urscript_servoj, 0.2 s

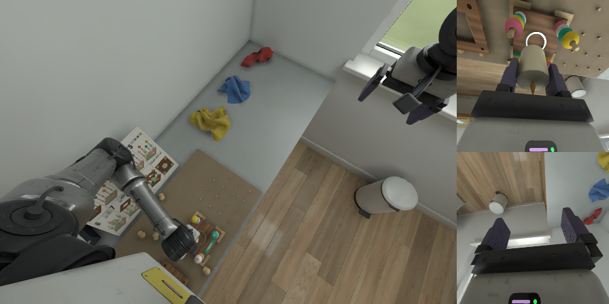R joints 97 23 -86 75 95 -98 53, 611 -109 1448, 0 0 -100, 0 100 0, 94. L joints 27 39 -109 128 14 -84 13, 101 133 1006, 0 0 -100, 100 -1 0, 49. Torso joints 745. Base. Camera 207 32 1790, 31 21 -92, 56 -83 0
servoj([1.6999, 0.3938, -1.5016, 1.3163, 1.6563, -1.7154, 0.9327]) # right
rq_move(0) # right
servoj([0.4660, 0.6778, -1.9016, 2.2396, 0.2508, -1.4745, 0.2286]) # left
rq_move(122) # left
set_torso([0.745])
set_base([0.000, 0.000, 0.0000])

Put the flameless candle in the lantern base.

servoj([0.4553, 0.6285, -1.9127, 2.0620, 0.2474, -1.3422, 0.2158]) # left
rq_move(149) # left
